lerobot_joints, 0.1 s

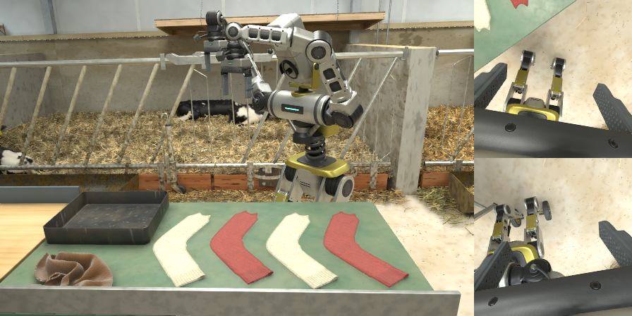R joints 12 138 27 94 -32 115 -154, 253 -315 1285, 0 0 -100, 0 -100 0, 110. L joints 149 -1 -123 62 -25 98 -130, 403 -13 1224, 0 0 -100, 0 -100 0, 110. Torso joints 374. Base. Camera 1254 971 1406, -62 -72 -31, -75 66 -3
{"right_j1.pos": 11.9, "right_j2.pos": 138.4, "right_j3.pos": 27.4, "right_j4.pos": 94.0, "right_j5.pos": -32.3, "right_j6.pos": 115.3, "right_j7.pos": -154.5, "right_grip.pos": 100, "left_j1.pos": 148.8, "left_j2.pos": -1.5, "left_j3.pos": -122.9, "left_j4.pos": 62.1, "left_j5.pos": -25.3, "left_j6.pos": 97.8, "left_j7.pos": -130.5, "left_grip.pos": 100, "t1.pos": 373.7, "forward.pos": 0.0, "left.pos": 0.0, "turn_left.pos": 0.0}

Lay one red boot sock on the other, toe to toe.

{"right_j1.pos": 11.3, "right_j2.pos": 138.6, "right_j3.pos": 27.4, "right_j4.pos": 93.7, "right_j5.pos": -32.3, "right_j6.pos": 115.2, "right_j7.pos": -154.7, "right_grip.pos": 100, "left_j1.pos": 148.4, "left_j2.pos": -1.5, "left_j3.pos": -123.0, "left_j4.pos": 61.7, "left_j5.pos": -25.4, "left_j6.pos": 97.8, "left_j7.pos": -130.7, "left_grip.pos": 100, "t1.pos": 373.8, "forward.pos": 6.5, "left.pos": 0.0, "turn_left.pos": 1.1}
